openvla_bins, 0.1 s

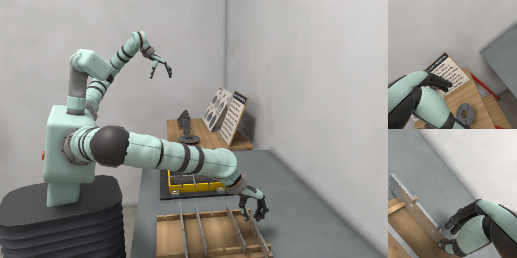R 167 253 848, 2 96 27, 98 -7 18, 18, tips 12 24 105, 18 55 105, 3 55 105. L -166 -266 1475, 2 96 27, -93 11 -36, 81, tips 13 10 103, 18 -89 104, 3 -90 105. Base. Camera 529, -2 -96 -27

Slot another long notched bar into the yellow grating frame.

128 132 129 128 128 128 59 128 128 128 128 128 128 128 128 128 128 128 128 128 128 128 255 128 128 128 128 128 128 128 128 128 128 128 128
